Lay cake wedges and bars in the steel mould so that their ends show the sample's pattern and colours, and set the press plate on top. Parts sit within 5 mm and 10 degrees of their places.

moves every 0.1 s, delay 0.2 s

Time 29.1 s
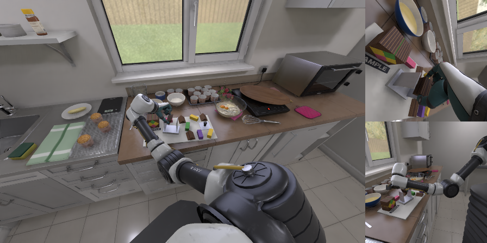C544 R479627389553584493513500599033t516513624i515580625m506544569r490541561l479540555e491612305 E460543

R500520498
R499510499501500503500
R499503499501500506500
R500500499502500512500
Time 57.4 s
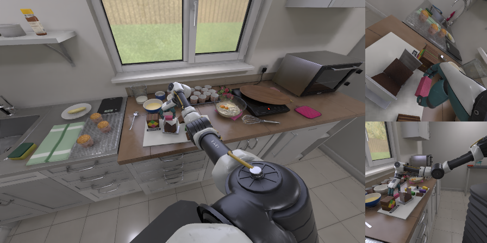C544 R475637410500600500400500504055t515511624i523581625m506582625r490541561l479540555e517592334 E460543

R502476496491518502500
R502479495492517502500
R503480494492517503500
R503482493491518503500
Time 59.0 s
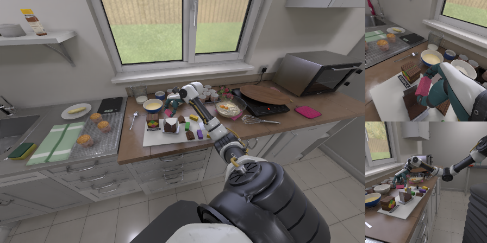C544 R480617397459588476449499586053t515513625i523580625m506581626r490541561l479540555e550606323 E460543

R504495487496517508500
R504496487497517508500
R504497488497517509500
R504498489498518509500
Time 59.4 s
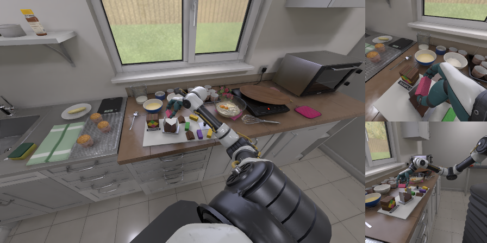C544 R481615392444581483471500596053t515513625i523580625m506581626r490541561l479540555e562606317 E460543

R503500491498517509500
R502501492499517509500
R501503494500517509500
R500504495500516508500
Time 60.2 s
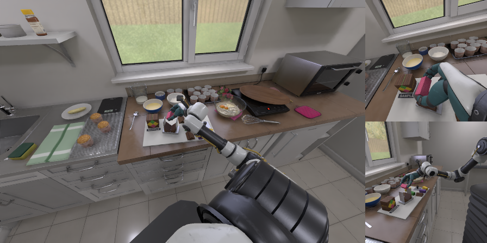C544 R482617389427567508511500599052t515513625i523580625m506581626r490541561l479540555e568613306 E460543

R499499499
hold
Rt501504500
hold
R498499500500501500500
hold
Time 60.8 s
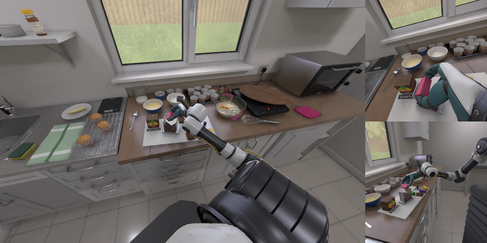C544 R482617389426567509513500599052t514513624i524579625m506580625r490541561l479540555e567614305 E460543

R498500500
hold
hold
hold
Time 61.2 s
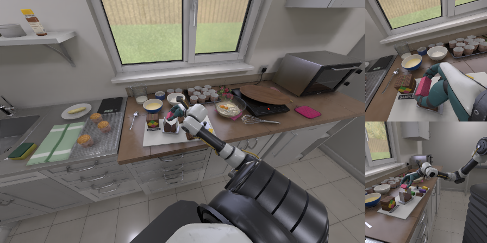C544 R482618389426567510514500599052t514513624i524579625m506580625r490541561l479540555e566615304 E460543

R499505499
R499514499
R499525499
R499532500
R500535500
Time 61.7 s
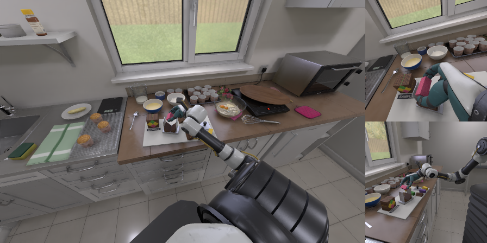C544 R482621389426567510514500599052t514513624i524579625m506580625r490541561l479540555e565618302 E460543

R500534499
R499528499
R499520499
R499509499
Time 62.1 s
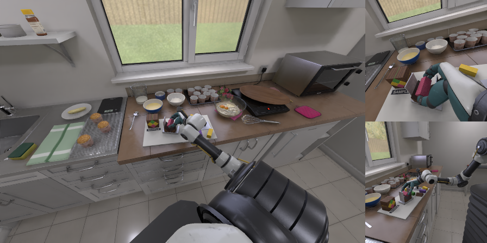C544 R482635390426567510513500599052t514513624i524579625m506580625r490541561l479540555e561623296 E460543

R500502499
hold
Rt502504500
R499499499
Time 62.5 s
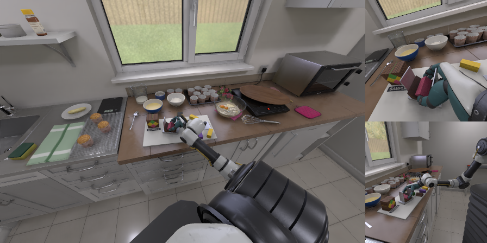C544 R482639390426567510514500599052t515513624i524579625m506580625r490541561l479540555e560623295 E460543

Rt501502500i500499500m500499500
Rt499500500i500499500m500500501
Rt499498500i500502500m500502500
Rt499496500i500504500m500504500
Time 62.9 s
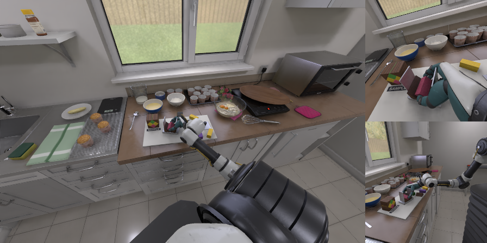C544 R482640390426567510514500599052t516513624i524580626m506580625r490541561l479540555e560623295 E460543

Rt500493500i500509500m500507500r500500501l500500501
Ri500507500r500500502l500499502
Rt500497500i500504500l501499503
Rr500500502
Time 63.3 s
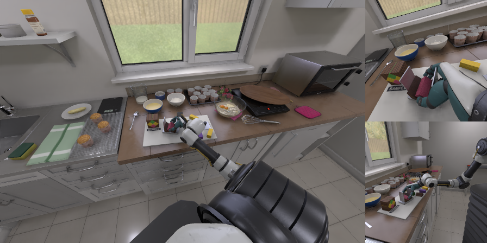C544 R482640390426567510514500599064t515507624i524586626m506586625r490541561l478540556e560623295 E460543

R499494499r500500502l500500502
R499486499r500500502
R499474499l500500501
R499463499r500499501
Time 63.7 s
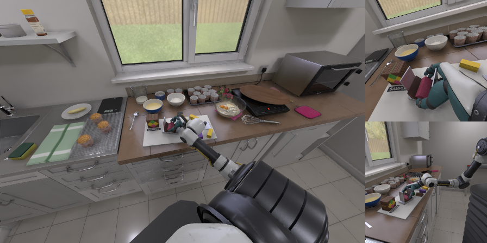C544 R482638389426567510514500599067t515505624i524588626m506587625r490541564l478539559e561623295 E460543

R501455501500499498500r500499501
R502453502500497496500
R505462505500494493500
R510477509499491489500
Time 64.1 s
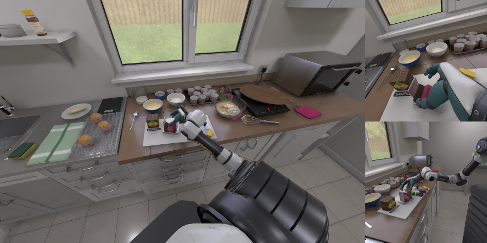C544 R483622390428568509512500599067t515505624i524588626m506587625r490540566l479539559e565616303 E460543

R513492511499489485500
R513499512500489484500
R513502511500488484500
R513502511501488484500
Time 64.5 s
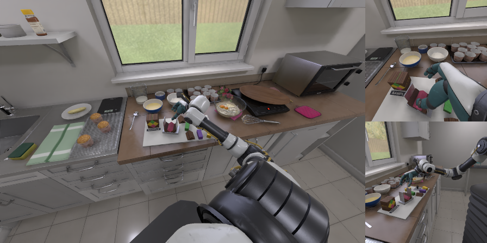C544 R488617394440580499499500600067t515505624i524588626m506587625r490540566l479539559e568607312 E460543

R513503511502488484500
R512504511503489484500
R513504510503489484500
R513503510504488484500
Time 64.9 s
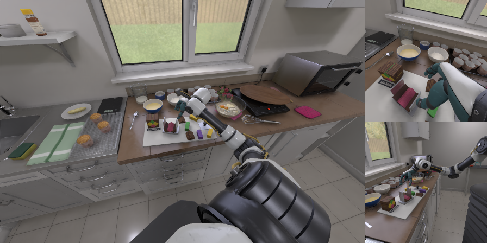C544 R494619398460591493482500598067t515505624i524588626m506587625r490540566l479539559e564605317 E460543

R513503510505488484500
R513504510505488485500
R513504509506489485500
R513503509506489485500
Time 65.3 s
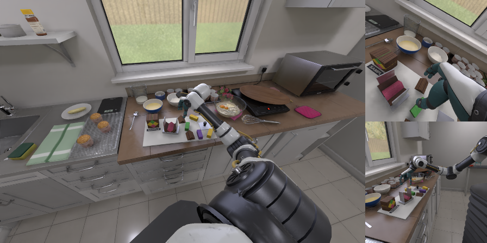C544 R500622402479598493468500595067t515505624i524588626m506587625r490540566l479539559e560605320 E460543

R513504509507488485500
R513504509508488486500
R514504509509488486500
R514504508509489486500
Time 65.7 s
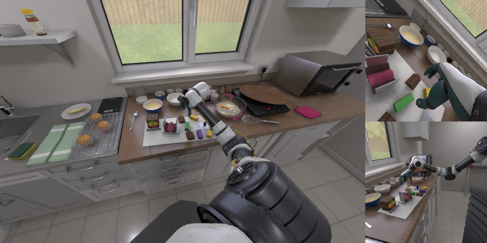C544 R506624407500600500453500588067t515505624i524588626m506587625r490540566l479539559e555606321 E460543

R514505508509489487500
R513505507510488487500
R512506507510488488500
R511507506511489488500
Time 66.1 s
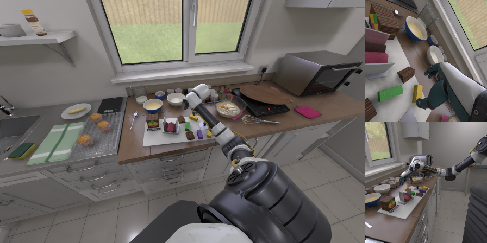C544 R513627412520597516438500578067t515505624i524588626m506587625r490540566l479539559e556607320 E460543

R510508504511489488500
R508508503512488489500
R506510501512488490500
R505511500513489490500
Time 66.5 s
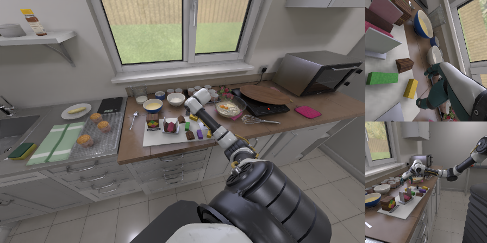C544 R518630415531589534426500567067t515505624i524588626m506587625r490540566l479539559e559609317 E460543

R502511499511490491500
R500509498509492494500
R499505498506495496500
hold
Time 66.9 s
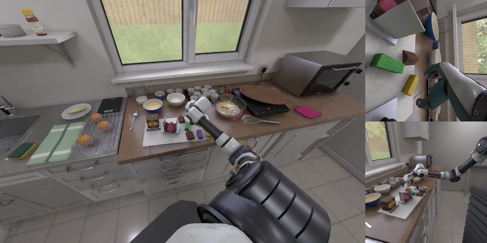C544 R519634416535578551417500556067t515505624i524588626m506587625r490540566l479539559e562612312 E460543

R500499499
hold
hold
hold
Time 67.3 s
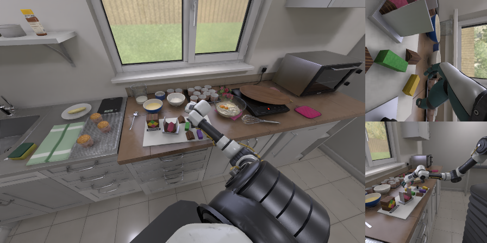C544 R519635416535576554416500554067t515505624i524588626m506587625r490540566l479539559e563612311 E460543

hold
hold
R500497499
hold
R500498499
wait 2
R499504499
R499511499
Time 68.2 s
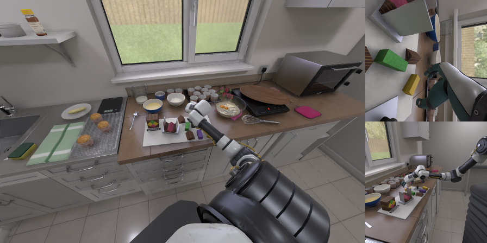C544 R520635416535577554416500554067t515505624i524588626m506587625r490540566l479539559e563612311 E460543

R499517499
R500520499
R500517499
R500512499
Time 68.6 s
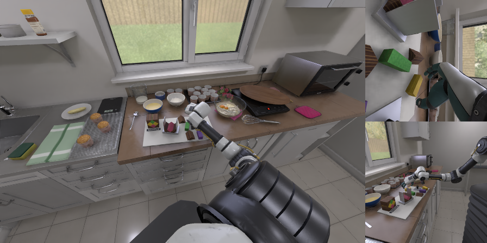C544 R519639416535577554416500554067t515505624i524588626m506587625r490540566l479539559e561614310 E460543

R499505499
hold
hold
hold
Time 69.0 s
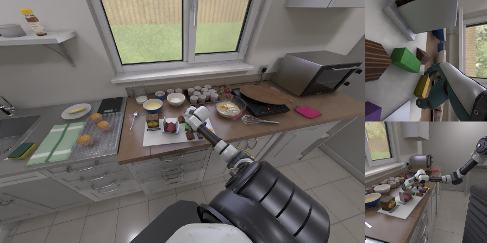C544 R520645416535577554416500554067t515505624i524588626m506587625r490540566l479539559e560616308 E460543

Rt500506500i500496500m500495500
hold
Ri500496500m500495500
Rt501500500i500496500m500499500
Ri500496500
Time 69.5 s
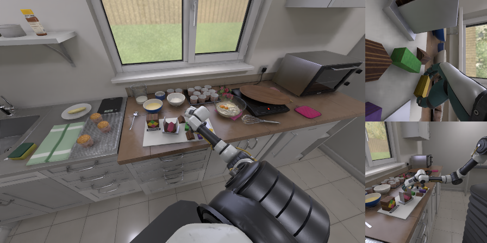C544 R519645416535577554416500554059t515509624i524584626m506583626r490540566l479539559e560616308 E460543

Ri500499500
Rt500506500m500498500r500500499
Rr500500498l500500498
R500494499499502501500i500499500m500497500r500500497
R499485499498505502500i500497500m500497499r500500497l501500497
R498473499496509503500l501501498
R496463499494514505500r500501498
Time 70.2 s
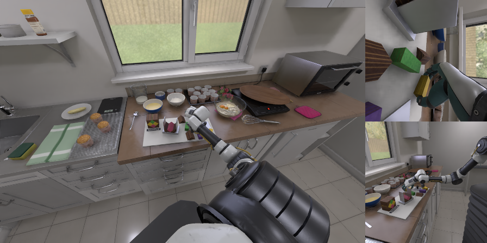C544 R520644416535577553417500556057t515511624i524583626m506583626r490540563l478539557e560615309 E460543

R493459497492517506500l500501499
R488460494492518507500
R481466490493517507500
R475471487494517508500
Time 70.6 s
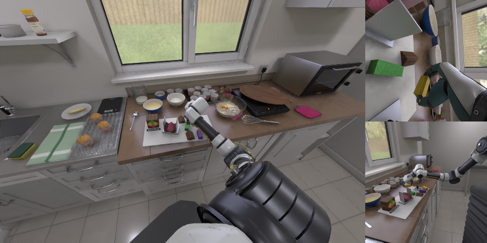C544 R518631415538584538429500571056t515511624i524582626m506582625r490541561l479540555e553613315 E460543

R470477483494518508500
R466481479494518509500
R462484477495518509500
R461485476496517509500
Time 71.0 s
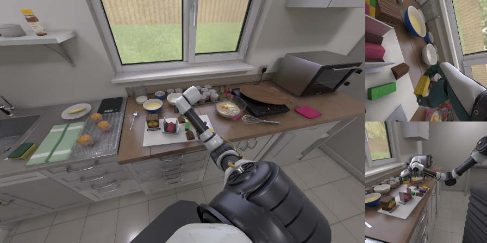C544 R508621409536591522449500586055t515511624i524582626m506582625r490541561l479540555e536614318 E460543

R462485476496517509500
R463486476497517509500t499504500i500498500m501497500
R465488477497518510500
R467491479498518510500
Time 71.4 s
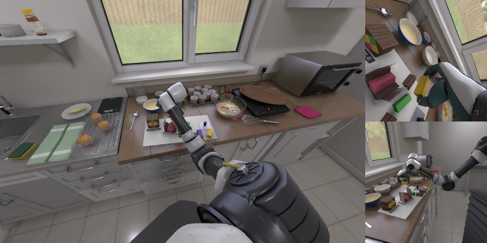C544 R494616400528595510468500595055t515512624i524582626m506582625r490541561l479540555e520615316 E460543

R474496482499517510500
R480502486499517510500
R488507491499515509500
R495509495500512507500t501505500i499498500m499497500
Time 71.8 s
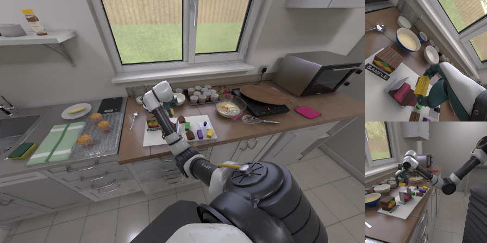C544 R480613392514599501495500600054t514512624i524581626m507581625r490541561l479540555e504614311 E460543

R499507498501508504500
hold
R500499498500501501500
R500498498
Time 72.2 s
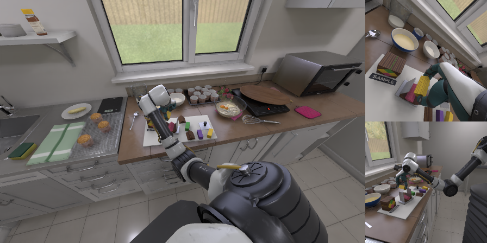C544 R477617390505600500511500599053t515513625i523581626m506581625r490541561l479540555e503616309 E460543

hold
hold
hold
R500503499
R500510499
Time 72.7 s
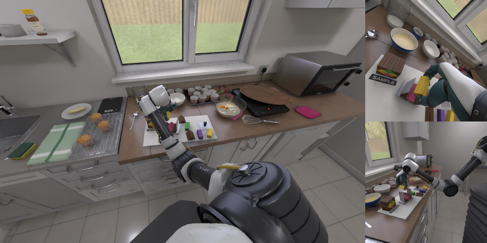C544 R478617390505600499511500599053t515513625i523581626m506580625r490541561l479540555e503616309 E460543

R500520498
R499525498
R499528498
R499527498
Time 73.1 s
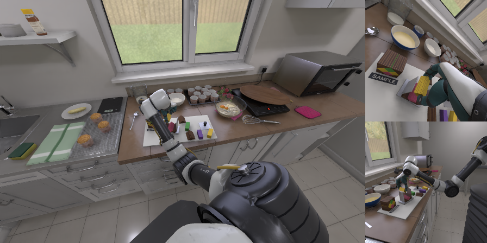C544 R477625390505600499511500599052t515513625i523581626m506580625r490541561l479540555e505618307 E460543

R498521499
R497514499
R497505499
R498501498t499503500
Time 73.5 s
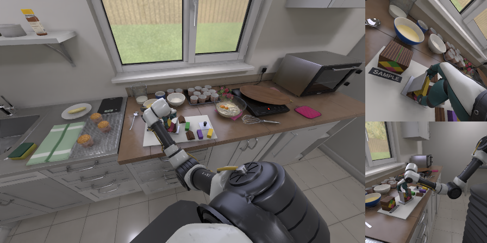C544 R477634390505600499511500599052t515513625i523581626m506580625r490541561l479540555e507621303 E460543

hold
hold
Rt501504500i501497500
Rt500502500i500499500m500499500
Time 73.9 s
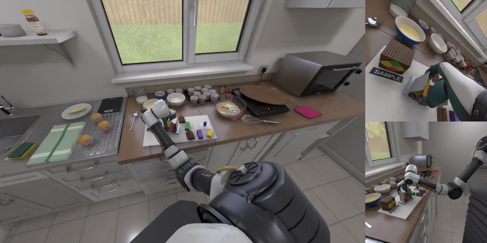C544 R476635390505600499511500599052t514513625i523581626m506580625r490541561l479540555e506621303 E460543

Rt501500500i500501500m500501500
Rt500498500i499503500m500502500
Rt500496500i500505500m500504500
Rt500493500i500506500m500507500r500500501l500500501
Rt501495500r500500502l500500502
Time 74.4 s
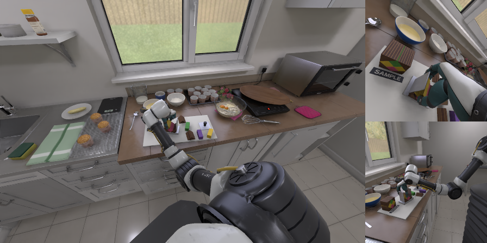C544 R476635390505600499511500599057t514511625i523583626m506583626r490541561l479540555e506621303 E460543

Rr500499503
Rr500499503l500500502
R500493499r500500502
R500485499500500499500r500500502
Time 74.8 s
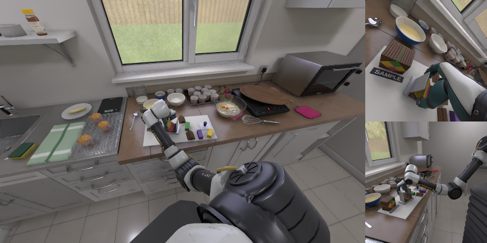C544 R476635390505600499511500599067t515506625i523587626m506588626r490540564l478540557e506621303 E460543

R502474498500501497500l500499501
R504463498500501496500m501500500
R515466496500503495500
R532480494499505495500l501499501
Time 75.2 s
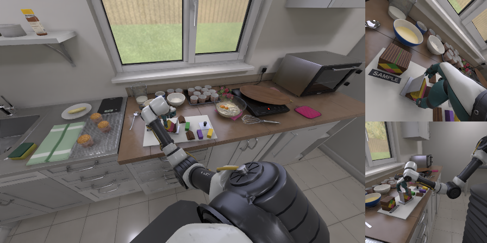C544 R477628390507600499511500599067t515506625i523587626m506588626r490540566l478540559e505620305 E460543

R546497491499506496500
R552507491499506496500
R552510491499506496500
R550510491499506496500
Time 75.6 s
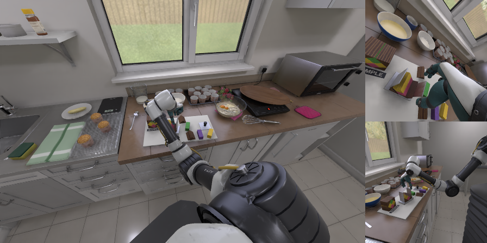C544 R494623388514599497519500598067t515506625i523587626m507588626r490540566l479539560e515620308 E460543

R549510491499506497500
R550511491499506497500
R551511491499506496500
R550511491499506496500
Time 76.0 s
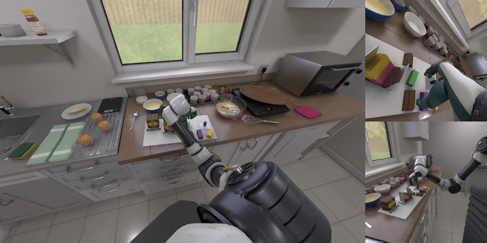C544 R514628384518598495527500596067t515506625i523587626m507588626r490540566l479539560e537622307 E460543

R549510491499506497500
R548510491499506497500
R540508493499505497500
R529505495499504498500
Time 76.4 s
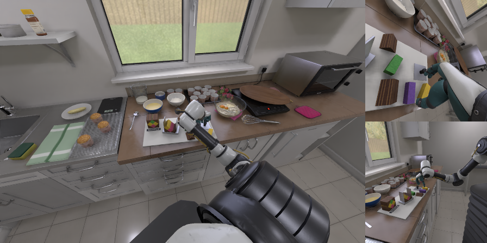C544 R534633381522597492535500594067t515506625i523587626m507588626r490540566l479539560e565614306 E460543

R517502497
R507500498500501499500
hold
hold
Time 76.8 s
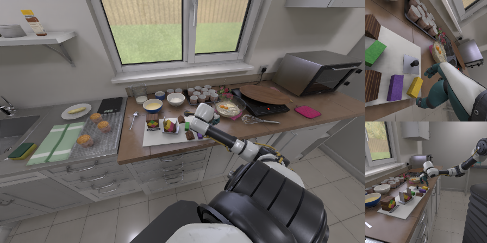C544 R543635380523597490538500592067t515506625i523587626m507588626r490540566l479539560e579603306 E460543

R498499500
hold
hold
hold
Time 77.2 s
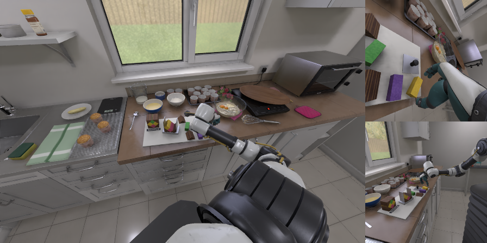C544 R543635380524597490538500592067t515506625i523587626m507588626r490540566l479539560e579604306 E460543

hold
hold
R498499500
hold
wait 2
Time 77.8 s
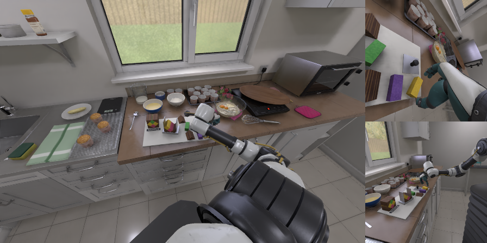C544 R543635380524597490538500592067t515506625i523587626m507588626r490540566l479539560e579604306 E460543

R498504499
R498510499
R498517500
R499520500
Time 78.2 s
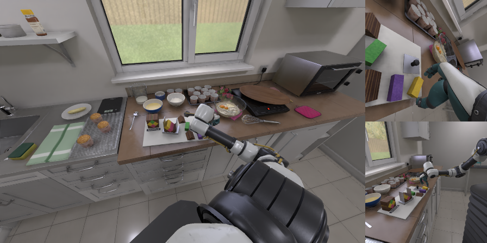C544 R542637380524597490538500592067t515506625i523587626m507588626r490540566l479539560e577607305 E460543

R498518499
R499513499
R499506500500500500500
hold
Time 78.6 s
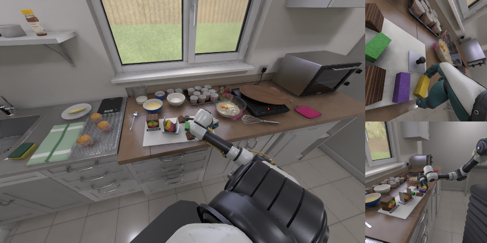C544 R542644380524597490538500592067t515506625i523587626m507588626r490540566l479539560e574612301 E460543

hold
R499498499
hold
Rt500503500i500497500m500495500
hold
Rt500503500m500495500
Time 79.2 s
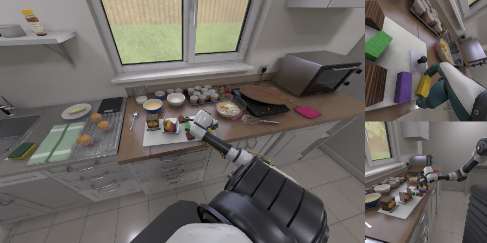C544 R542645380524597490539500592066t515506625i523587626m507587626r490540566l479539560e573612301 E460543

Rt500503500i500497500m500495500
Rt500503500m500495500
Rt500498500i500496500m499500500
Ri501496500
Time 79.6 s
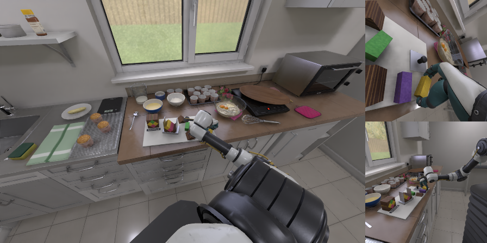C544 R542645380524597490539500592059t515509625i523583626m507582626r490540566l479539560e573612301 E460543

Ri500496500
Rt500501500i500500499m500498500
Rt501505500i500500499m500497499r500500498l500501498
Rr500500497l500500498
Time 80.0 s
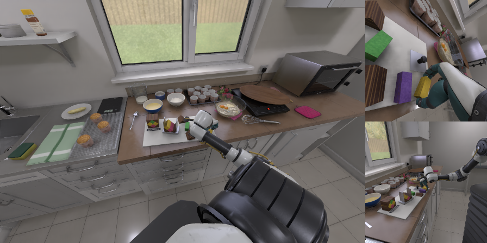C544 R542645380524597490539500592060t515506625i524580626m506582626r490540566l479539560e573612301 E460543

Ri500498500m500498499l500500497
R498494500t500504500i500497500m500497500r500500497l500500498
R497486500l500501498
R489477501501499503500r499501498
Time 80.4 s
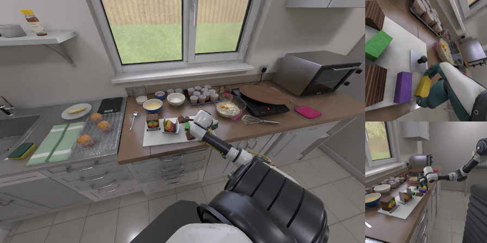C544 R542645380524597490539500592057t515508625i524580625m506580625r491540563l479539557e573612301 E460543

R476470503503497508500l500501499
R464467504505496512500
R455469506505495514500
R449473506505494516500
